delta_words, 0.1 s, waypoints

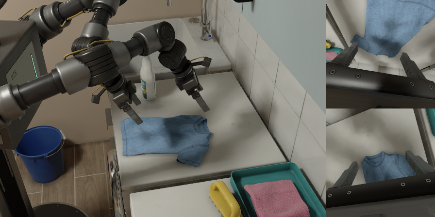R 114 816 1129, 48 87 5, 10 0 -99, 110. L -109 843 1096, 48 88 4, -10 0 100, 99. Base. Camera 995, -2 61 80, 100 3 0

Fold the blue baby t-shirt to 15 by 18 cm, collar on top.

R down 7 near 2 close 6 L left 1 down 6 near 1 cw 1 close 5 B500500500
